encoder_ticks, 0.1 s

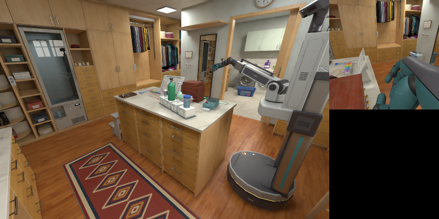R joints 22 110 76 22 -52 24, 727 -172 1259, 53 42 -74, 76 -63 19, 10, tips 17 27 104, 18 68 105, 6 36 87, -9 31 78, -19 32 71. Torso joints 681. Base. Camera 41 1522 1475, 61 -69 -39, -76 -65 -3
2302,3304,76,2298,1454,2323,10,17,27,104,18,68,105,6,36,87,-9,31,78,-19,32,71,681,0,0,2048

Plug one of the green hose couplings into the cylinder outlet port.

2302,3304,76,2298,1454,2323,10,17,27,105,18,68,105,6,36,87,-9,31,78,-18,32,71,681,7,49,2010
